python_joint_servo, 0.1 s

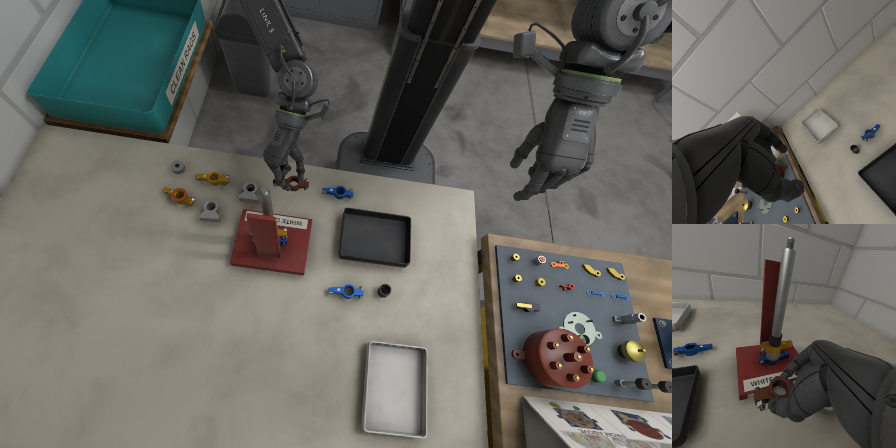R joints 17 68 -62 106 -6 -40 133, 455 -330 97, 32 38 -87, 76 -64 1, 13, tips 11 21 104, 12 57 105, 5 38 52, -8 35 47, -18 35 43. L joints 115 15 -120 102 69 -62 96, 543 1 360, 0 0 -100, -100 0 0, 26, tips 12 -13 105, 13 -65 105, 5 -37 62, -9 -34 56, -18 -33 50. Torso joints 860. Base. Camera 823 -266 748, -40 5 -91, -11 99 11
right.servo_j([0.290, 1.189, -1.078, 1.857, -0.108, -0.707, 2.320])
right.gripper.move(0.013)
right.move_thumb(0.011, 0.021, 0.104)
right.move_index(0.012, 0.057, 0.105)
right.move_middle(0.005, 0.038, 0.052)
right.move_ring(-0.008, 0.035, 0.047)
right.move_little(-0.018, 0.035, 0.043)
left.servo_j([2.002, 0.268, -2.089, 1.784, 1.202, -1.075, 1.672])
left.gripper.move(0.026)
left.move_thumb(0.012, -0.013, 0.105)
left.move_index(0.013, -0.065, 0.105)
left.move_middle(0.005, -0.037, 0.062)
left.move_ring(-0.009, -0.034, 0.056)
left.move_little(-0.018, -0.033, 0.050)
torso.move(0.860)
base.move(0.000, 0.000, 0.000)

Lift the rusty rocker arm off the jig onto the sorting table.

right.servo_j([0.230, 1.063, -1.086, 1.677, -0.264, -0.644, 2.411])
right.gripper.move(0.000)
right.move_thumb(0.012, 0.036, 0.100)
right.move_index(0.014, 0.042, 0.101)
left.servo_j([2.003, 0.268, -2.088, 1.783, 1.205, -1.076, 1.669])
left.move_ring(-0.009, -0.034, 0.055)
